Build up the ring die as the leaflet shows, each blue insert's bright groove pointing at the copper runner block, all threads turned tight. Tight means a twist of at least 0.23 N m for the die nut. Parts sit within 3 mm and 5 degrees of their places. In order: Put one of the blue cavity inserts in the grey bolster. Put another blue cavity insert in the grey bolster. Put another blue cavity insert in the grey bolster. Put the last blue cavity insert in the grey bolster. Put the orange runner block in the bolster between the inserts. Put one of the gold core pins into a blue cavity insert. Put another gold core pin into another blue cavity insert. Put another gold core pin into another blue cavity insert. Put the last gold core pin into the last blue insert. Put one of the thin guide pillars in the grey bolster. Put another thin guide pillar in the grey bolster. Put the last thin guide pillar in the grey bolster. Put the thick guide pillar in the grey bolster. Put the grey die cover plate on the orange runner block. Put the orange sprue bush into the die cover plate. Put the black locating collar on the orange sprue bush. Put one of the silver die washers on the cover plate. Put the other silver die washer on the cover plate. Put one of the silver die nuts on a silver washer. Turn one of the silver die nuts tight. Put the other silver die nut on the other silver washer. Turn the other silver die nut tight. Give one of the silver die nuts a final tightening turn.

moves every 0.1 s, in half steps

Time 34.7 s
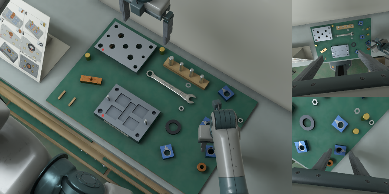C566 R551902379499600500600501494064e549828294 L495798437500600500583500443128e414742460

R496530501
R496540501
R497538500
R497524500
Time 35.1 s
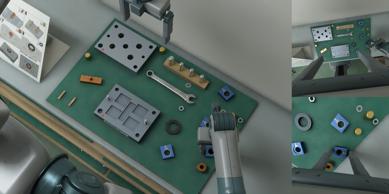C566 R551908379499600500600501494064e548831294 L495798437500600500583500443128e414742460

hold
hold
hold
hold
R497498500502500499472
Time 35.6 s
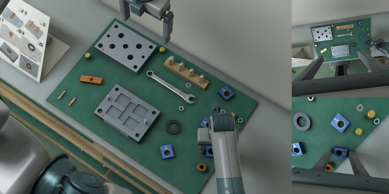C566 R551909379499600500600501494064e548831295 L495798437500600500582500443128e414742460

hold
hold
hold
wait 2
R494484499499502498500
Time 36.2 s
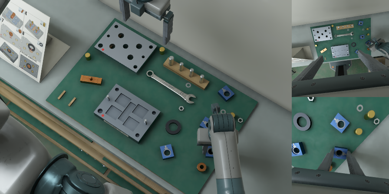C566 R551909379499600501600501494045e548831294 L495798437500600500583500443128e414742460

R490458503
R475430513500504500500
R450414528500510500500
R425416544500514500500
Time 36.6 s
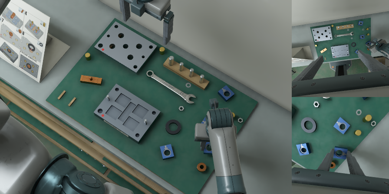C566 R548901381500600501600500491045e549830296 L495798437500600500582500443128e414742460

R402432554500518500500
R391450563500522500500
R386470565498524501500
R382480568500526500500e477534601
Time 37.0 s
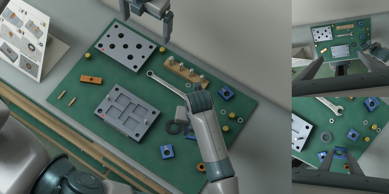C566 R531892392500600501598500479045e547835308 L495798437500600500583500443128e414742460

R381490566500526500500e480520605
R380492568500526500500e488500608
R380496568501526502500e486490612
R380496568501526502500e477496614
